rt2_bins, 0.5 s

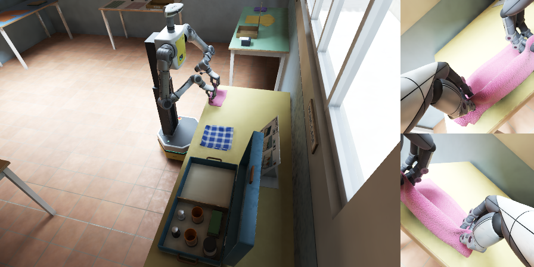R 404 -106 62, 6 1 -100, 98 18 6, 5, tips 17 42 133, 26 62 135, 6 64 135, -12 61 133. L 403 72 62, 5 -1 -100, -99 16 -5, 4, tips 17 -38 135, 25 -58 135, 5 -59 135, -12 -54 132. Base. Camera 819 -1765 1326, -22 67 -71, 96 26 -5

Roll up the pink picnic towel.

0 154 129 117 117 189 112 255 128 128 128 128 127 128 128 127 128 128 128 128 154 128 118 138 190 143 255 128 127 128 128 129 128 128 129 128 128 129 129 128 128 128
